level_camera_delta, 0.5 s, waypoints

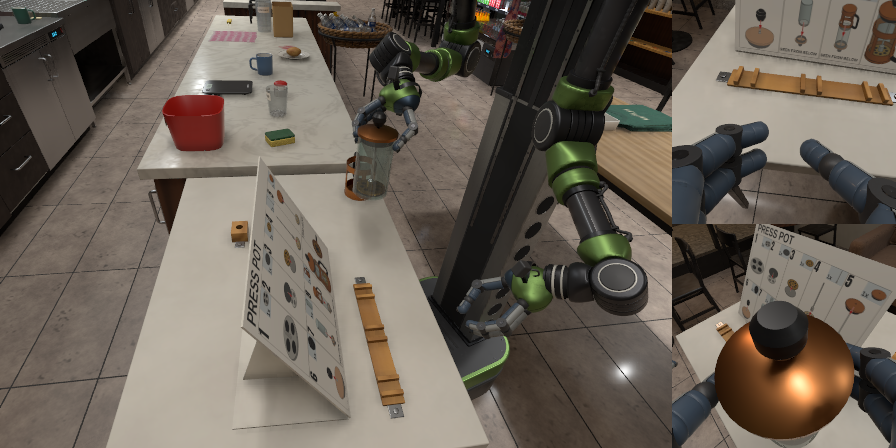R 107 347 736, -41 54 -73, -87 0 49, 73, tips 0 -45 145, 12 45 147, -12 46 147. L 280 553 443, -80 57 -15, -19 0 98, 24, tips 0 21 146, 12 -20 147, -12 -20 146. Base. Camera 642, 3 62 79, 100 -5 0

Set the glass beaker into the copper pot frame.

R504496510499500500485t500521497i500483498m500481498 L504496508499500500501t500500500i500500500m500500500 B466483368
